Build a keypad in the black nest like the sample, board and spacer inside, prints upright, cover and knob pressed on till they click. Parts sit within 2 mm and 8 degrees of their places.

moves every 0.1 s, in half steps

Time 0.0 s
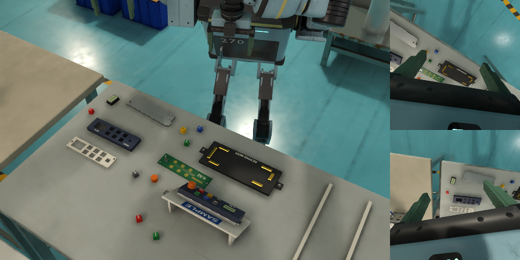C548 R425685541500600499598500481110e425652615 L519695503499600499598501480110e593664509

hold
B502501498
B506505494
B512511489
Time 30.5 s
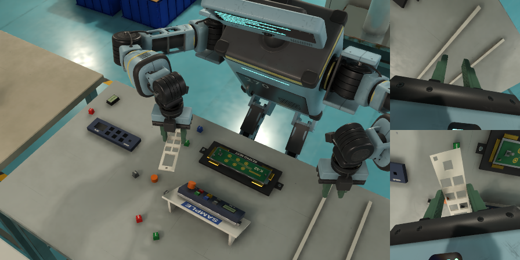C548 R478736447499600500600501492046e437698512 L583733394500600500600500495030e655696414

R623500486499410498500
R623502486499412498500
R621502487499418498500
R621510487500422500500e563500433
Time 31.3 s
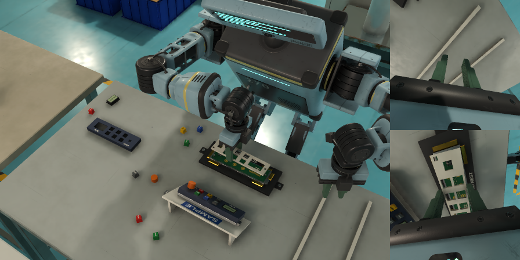C548 R521750442500600500555501584046e458703487 L583733394500600500600500495030e655697414

R504544500499492498500
hold
R500502500500500500500
hold
hold
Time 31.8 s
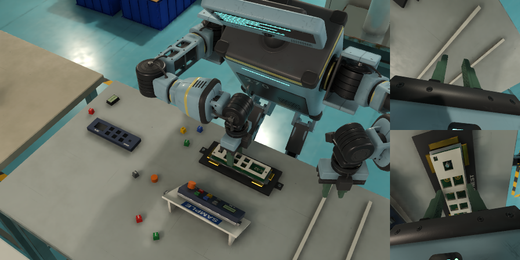C548 R521754442500600499553500585046e458707486 L583733394500600500600500495030e655697414

R497502499
R497506499503500501500
R499508498
R499508498
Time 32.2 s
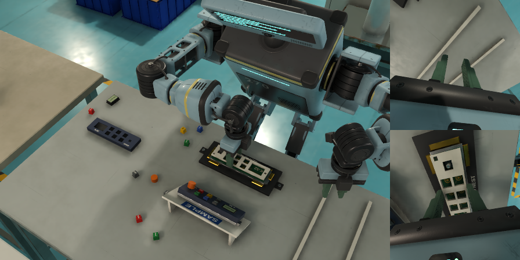C548 R521755442500600501553500585046e459707486 L583733394500600500600500495030e655697414

R500510500
R500510500
R500512500
R500512500501498502500
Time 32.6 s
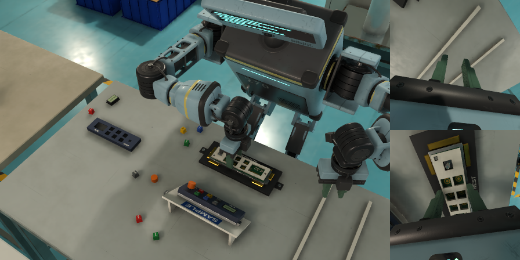C548 R521756442500600500554500584046e458708486 L583733394500600500600500495030e655697414

hold
R500508500
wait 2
R498494501503498505500
R498480501506498508500
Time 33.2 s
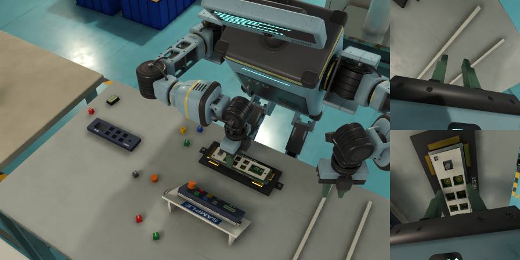C548 R521756442499600501553500585046e459708486 L583733394500600500600500495030e655697414

R500480500504500507500
hold
hold
hold
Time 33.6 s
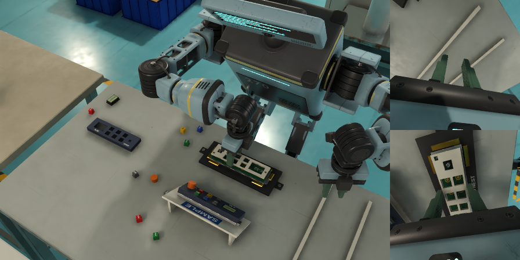C548 R521753442496600502553501585046e460706485 L583733394500600500600500495030e655697414

R500504500502500499500
R500506500
R500508500
R500508500
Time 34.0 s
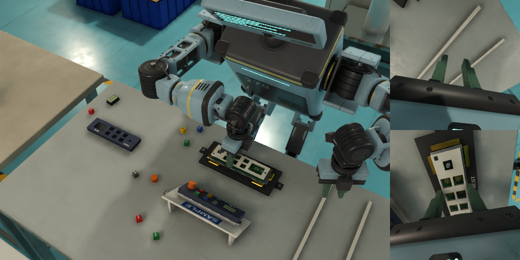C548 R521754442496600503553500585046e460707485 L583733394500600500600500495030e655697414

R500510500
R500510500
R500510500
R500508500
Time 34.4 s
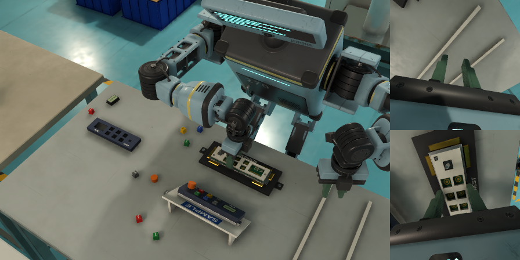C548 R521757442496600503553500585046e460708485 L583733394500600500600500495030e655697414

hold
hold
R500502500500500500510
hold
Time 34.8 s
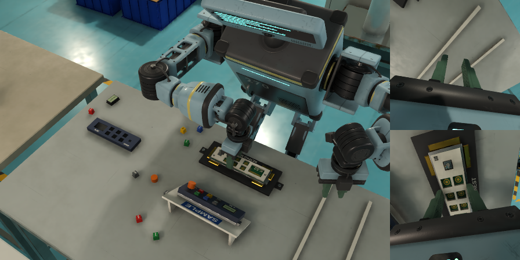C548 R521757442496600503553500585050e460708485 L583733394500600500600500495030e655697414

hold
hold
R498488501
R496464500502498499500
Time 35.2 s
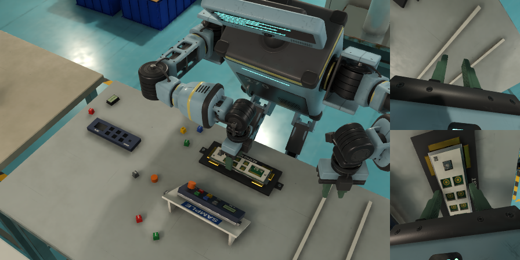C548 R521756442496600503553500585056e460708485 L583733394500600500600500495030e655697414

R469452496500486500500e485472514
R424460491499468498500e461480533
R388476487499454498500e442496549
R372492486501442497500e440506555
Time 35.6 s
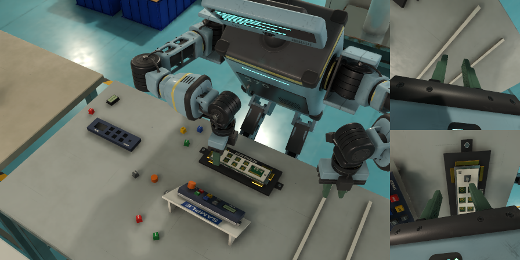C548 R506748440497600502534500594056e452704492 L583733394500600500600500495030e655696414

R372498486501434497500e444510557
R369500485499430498500e450510556
R370502487499430498500e460510549
R369502485501430497500e470506539
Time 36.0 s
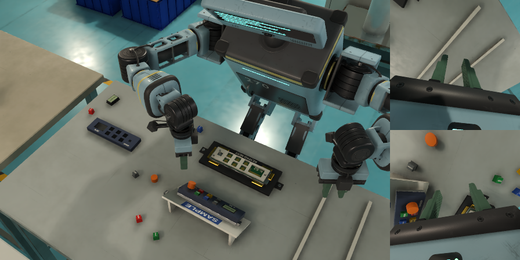C548 R477748437498600500483500599056e441707503 L583733394500600500600500495030e655696414

R369502485501432497500e478502531
R369500485499436498500
R382500487500446500500
R408498490500462500500
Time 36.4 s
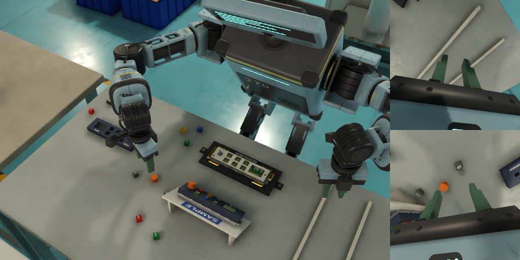C548 R449748434500600500441500581056e438707509 L583733394500600500600500495030e655696414

R443500493500478500500
R476500496
R496500497
hold
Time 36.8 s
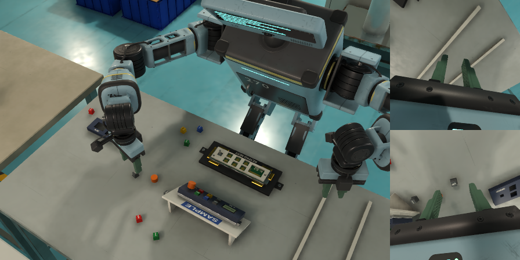C548 R442748433500600501433500575056e438707509 L583733394500600500600500495030e655696414

hold
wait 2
R502500499
hold
hold
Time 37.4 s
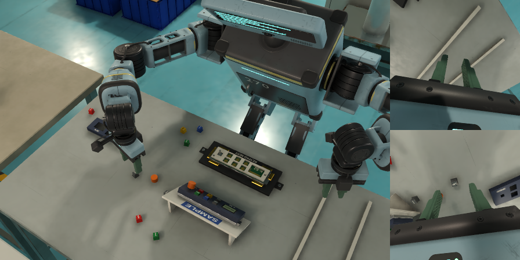C548 R442748433500600500433500575056e438707509 L583733394500600500600500495030e655696414

hold
R504520500500498500474
R507540501500496500500
R503544501
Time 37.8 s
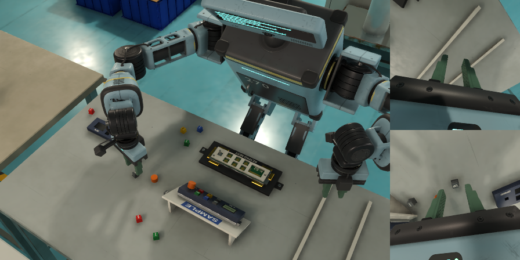C548 R443754433500600501432500573034e438710509 L583733394500600500600500495030e655696414

R500538500498498501500
R501534502
R501528502
R500516500
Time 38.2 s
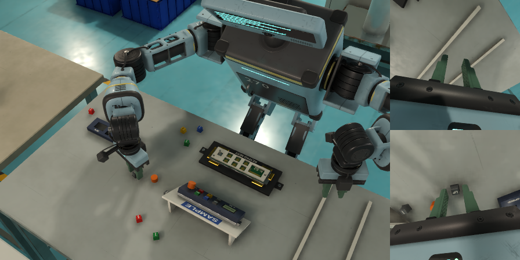C548 R443760433500600500432500573030e437714510 L583733394500600500600500495030e655696414

hold
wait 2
R500498500500500500479
R500496500
hold
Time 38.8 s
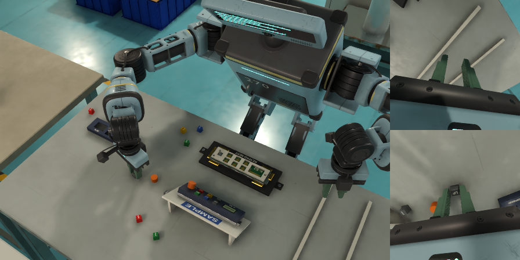C548 R443760433500600500432500573014e437714510 L583733394500600500600500495030e655696414

R500494500
R504478500500504500500e501482497
R515460499500512500495
R547464501500538500500
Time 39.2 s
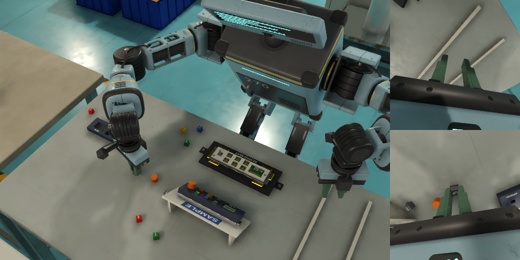C548 R443757433500600500434500575013e437711509 L583733394500600500600500495030e655696414

R580476500500564500500
R592488501502578499500
R592492501502584499500e514492479
R588494501500586500500e517488476
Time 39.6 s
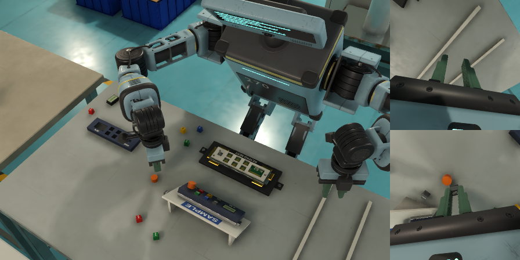C548 R463752433500600500484500599013e440709506 L583733394500600500600500495030e655696414

R583494501500588500500e520492472
R579494501500590500500e518496478
R577496502500590500500e520488477
R579494501500590500500e525464474
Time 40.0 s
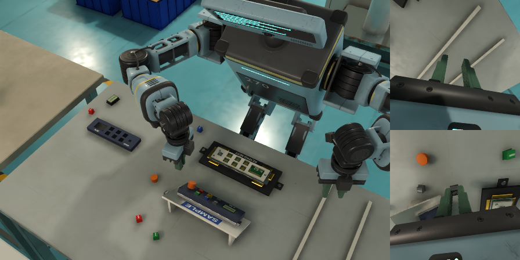C548 R481750434500600500549500587013e444707500 L583733394500600500600500495030e655696414

R579496501500592500500e526460476
R579496501500594500500e528472475
R580496500499592498500e531482469
R582494499499592498500e538482468
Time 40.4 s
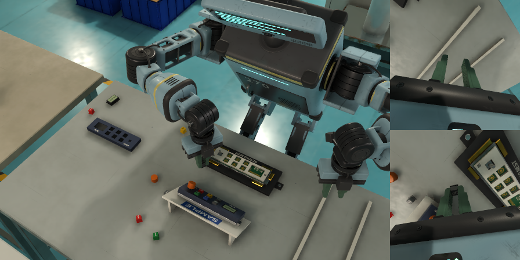C548 R498750434500600500593500536013e451700494 L583733394500600500600500495030e655696414

R586496502500592500500
R595494502500592500500
R601498501500592500500
R588508501500574500500
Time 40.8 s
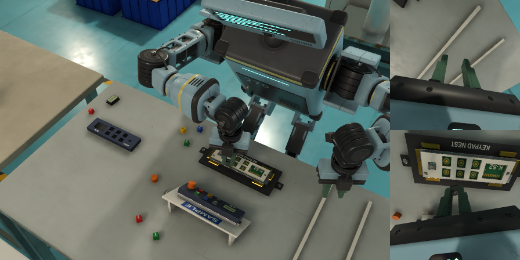C548 R516749434500600500597500476013e462697485 L583733394500600500600500495030e655696414

R561520501499550498500e536496478
R531518500499526498500
hold
R502500499500502500500
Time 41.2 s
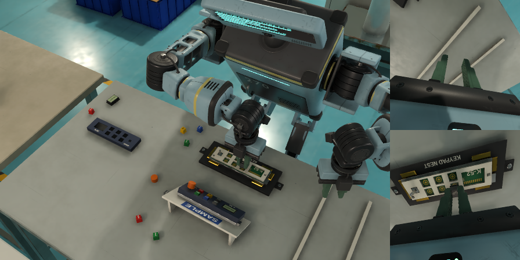C548 R527752434500600500585500447013e467697482 L583733394500600500600500495030e655696414

R500500500
hold
hold
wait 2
R498500501
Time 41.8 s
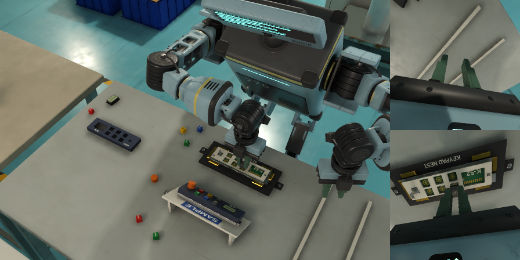C548 R527752434500600500584500446013e467697482 L583733394500600500600500495030e655696414

hold
hold
hold
R502506499
R503510501
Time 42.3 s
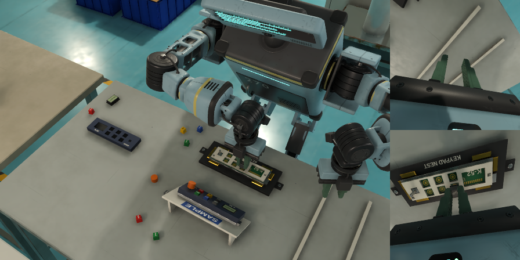C548 R527753434500600500584500446013e467697482 L583733394500600500600500495030e655696414

R502510499
R499508498
R499506498
R498506501
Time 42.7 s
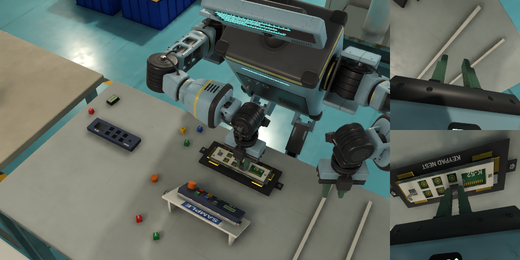C548 R527754434500600500584500446013e467698482 L583733394500600500600500495030e655696414

R501506502
R501506502499498498500
hold
R500502500500500500500
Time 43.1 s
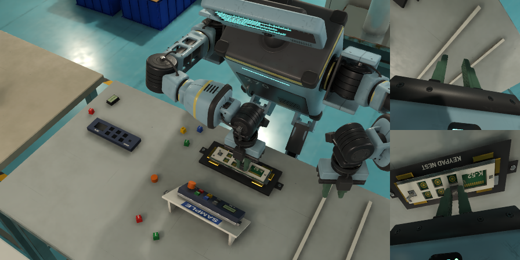C548 R527755434501600500585499447013e466699482 L583733394500600500600500495030e655696414

hold
hold
R500502500500500500510
R500502500500500500507
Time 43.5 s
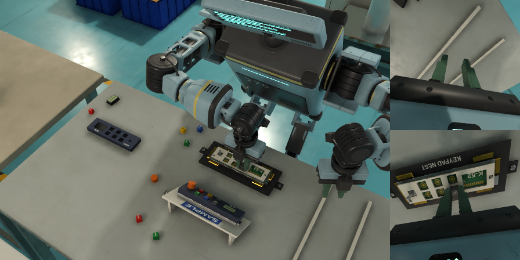C548 R527755434501600500585499447021e467699482 L583733394500600500600500495030e655696414

hold
hold
R500486500
R500462500500496500500
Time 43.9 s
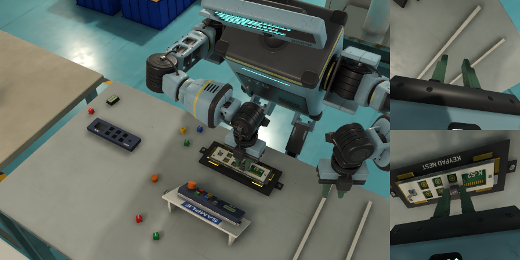C548 R527753434501600500585499447020e467698482 L583733394500600500600500495030e655696414

R478444491500482500500
R440440479500460500500
R409454470500440500500
R395474465500428500500e463502525
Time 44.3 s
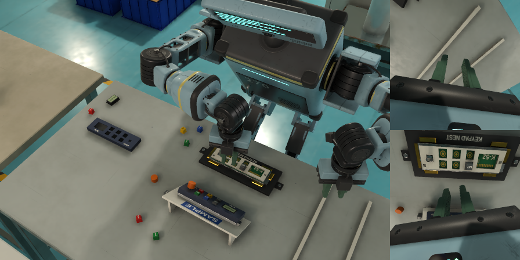C548 R513742429501600500598499479020e462695486 L583733394500600500600500495030e655696414

R393488464500424500500e467504523
R393492464500422500500
R397494464500422500500
R398494466498424501500
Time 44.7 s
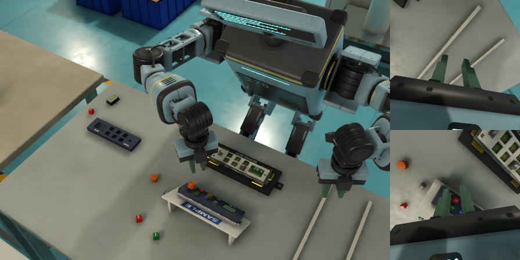C548 R490740422501600500593499536020e456697489 L583733394500600500600500495030e655696414

R394494463498428501500
R401494467501438502500
R419494471501454502500
R446496482498470501500
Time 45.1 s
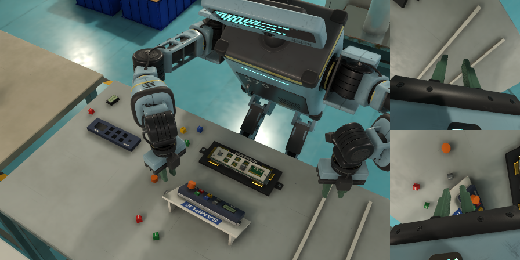C548 R470739415501600501571499570020e456699489 L583733394500600500600500495030e655696414

R478498491
hold
hold
hold
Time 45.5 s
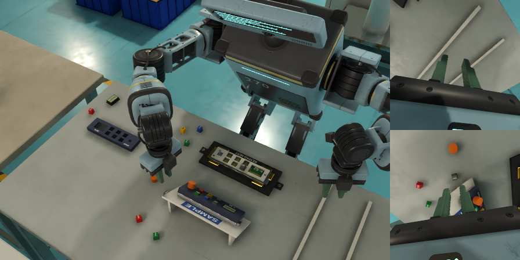C548 R468739414501600500569499572020e456699489 L583733394500600500600500495030e655696414

hold
R498532501501500502504e492510502
R496566502e487528506
R496582502500502500500e485540505
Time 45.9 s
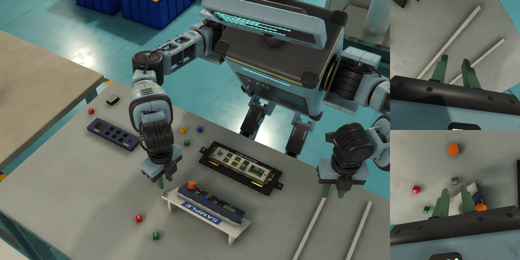C548 R468748415500600500569500572024e455702490 L583733394500600500600500495030e655697414

R498576501e488538504
R498560501e493526504
R500544500
R500522500
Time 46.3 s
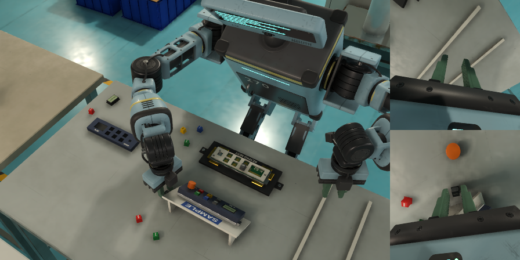C548 R468759415500600500570500572024e453708490 L583733394500600500600500495030e655696414

hold
hold
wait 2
R500500500500500500485
hold
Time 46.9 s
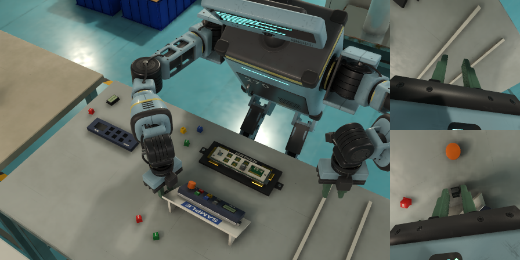C548 R468760415500600500570500572019e453708490 L583733394500600500600500495030e655696414

hold
hold
R500496500
R500478500500500500495
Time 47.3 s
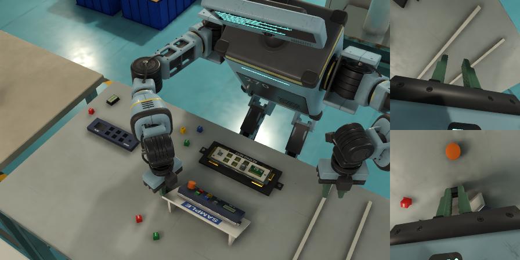C548 R468760415500600500570500572013e453708490 L583733394500600500600500495030e655696414

R500456500
R502442499
R502432499500504500500
R508416503501516502500
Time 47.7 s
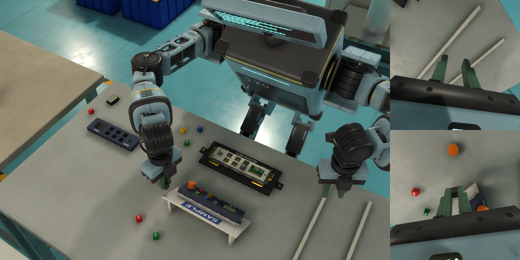C548 R468746415500600500572500570013e454703490 L583733394500600500600500495030e655696414

R520404508501530502500e515448499
R548412521500542500500e511446504
R579430532500548500500
R601462541500552500500
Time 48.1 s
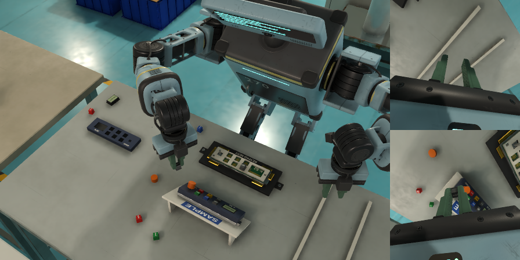C548 R478730419499600500588501548013e457692491 L583733394500600500600500495030e655696414

R612484545500558500500
R613500547502560499500e512484496
R614502546501560497500e517482494
R614502546499560498500e525482487
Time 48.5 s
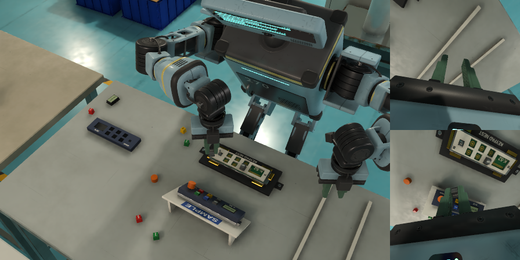C548 R506728430499600500600501500013e459688490 L583733394500600500600500495030e655696414

R614506546500558500500e532482484
R609524544502556499500e535488480
R597550538501552497500
R567578527499546498500
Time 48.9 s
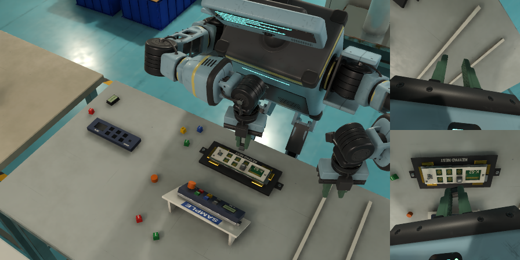C548 R526733438500600500593501464013e466686486 L583733394500600500600500495030e655696414

R537594515499538498500
R514584506499524498500
R505560502500512500500e501522493
R500532500
